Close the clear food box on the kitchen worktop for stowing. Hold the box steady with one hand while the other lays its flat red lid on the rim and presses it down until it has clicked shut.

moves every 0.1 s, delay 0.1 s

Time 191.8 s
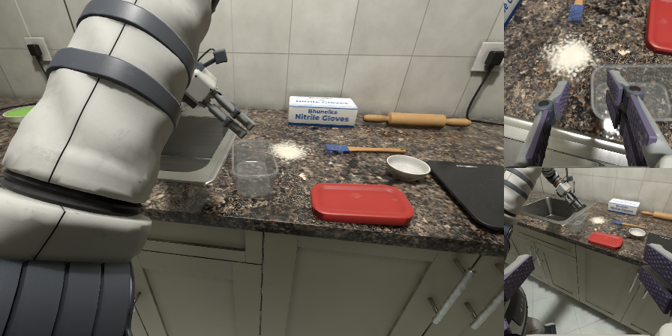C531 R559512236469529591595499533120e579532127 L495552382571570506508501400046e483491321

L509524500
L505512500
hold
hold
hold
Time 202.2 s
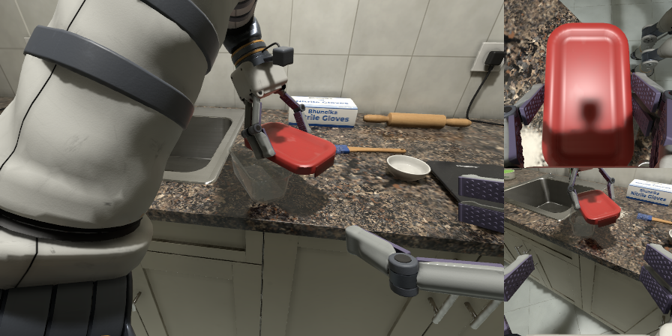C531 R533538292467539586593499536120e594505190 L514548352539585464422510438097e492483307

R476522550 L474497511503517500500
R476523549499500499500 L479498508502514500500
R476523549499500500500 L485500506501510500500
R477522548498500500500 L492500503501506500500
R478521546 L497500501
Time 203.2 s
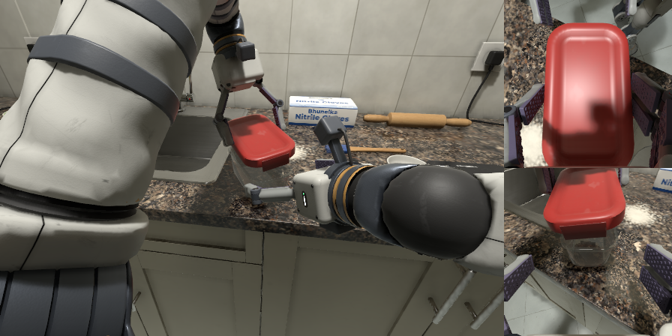C531 R513557332465544582592500539120e575516234 L501547357527587458408512464097e486486314

hold
hold
R497506508504500501500
R494513516508500503500
R490521524512500506500
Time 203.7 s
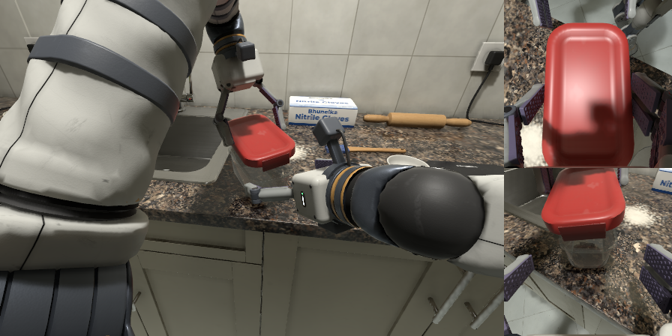C531 R513558333465543584592500538120e575519235 L501547357528587458408512463097e485486315

R490524528515501507500
R491526524513501505500
R494523517508501503500
R496514508
hold
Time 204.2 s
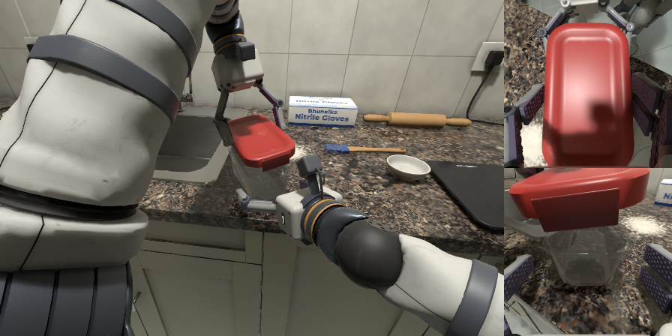C531 R509569344463525590592500538120e572548240 L501547357528587458408512463097e485486314

hold
hold
R500500500500500500460
R500500501500500500460
R500500500500500500460
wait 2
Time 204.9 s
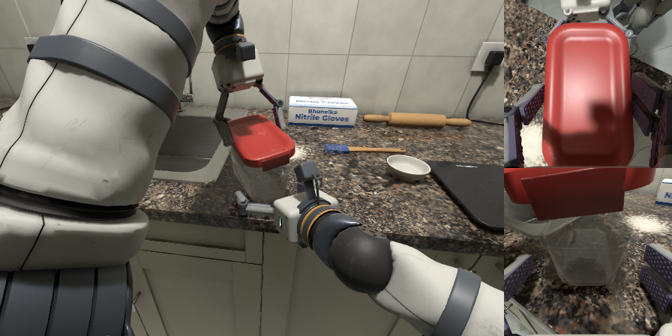C531 R508570345463523590592500538120e571551240 L501547357528586458408512463097e485486315

R500500500500500500460
R500500501500500500460
R500500500500500500490
R500501500500500500490
R500501500500500500490
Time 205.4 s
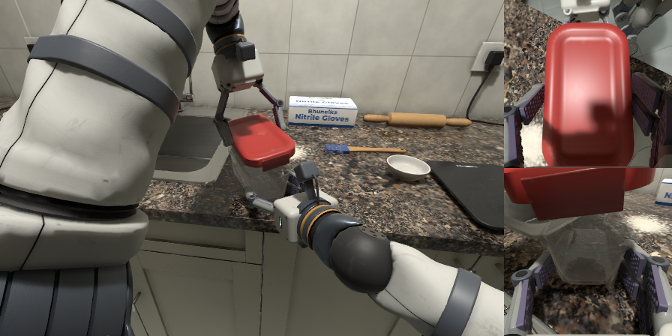C531 R508570345463523590592500538077e571551240 L501547357528586458408512463097e485486315

hold
hold
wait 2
L500505500
L500510499500501500500
L500513499
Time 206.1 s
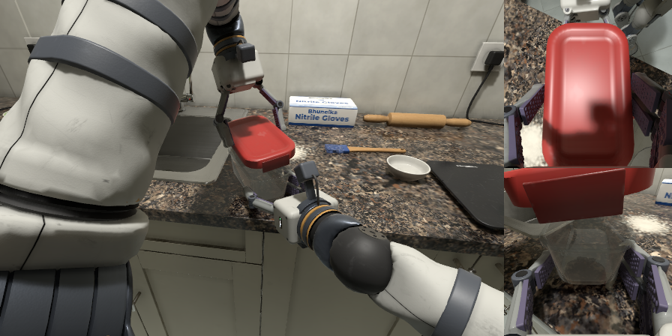C531 R508570345463523590592500538077e571551240 L501549357528586458408512464097e486486315

L500512500
L500508501
hold
hold
hold
L500505500499500501500
